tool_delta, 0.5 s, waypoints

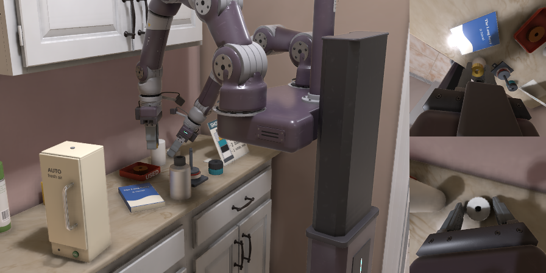R -133 592 1794, -57 82 7, 12 0 99, 66. L -163 435 1381, 1 100 -1, 10 1 100, 27. Base. Camera 614, 0 29 96, 100 1 0

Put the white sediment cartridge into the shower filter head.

R507500490500500500481 L500500500500500500494 B500500500
